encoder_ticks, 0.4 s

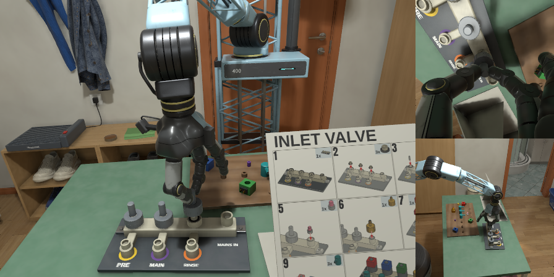R joints 30 60 36 70 -33 64 -149, 863 -158 124, -6 3 -100, -92 39 7, 9, tips 0 -17 175, 30 95 176, 0 15 178, -30 95 176. Torso joints 555. Base. Camera 1335 -63 458, -90 -10 -42, -9 99 -6
2394,2732,2458,2842,1671,2779,349,9,0,-17,175,30,95,176,0,15,178,-30,95,176,555,0,0,2048

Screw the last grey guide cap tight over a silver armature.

2390,2751,2450,2844,1663,2758,352,0,0,-2,169,30,95,176,0,-9,167,-30,95,176,555,0,0,2048
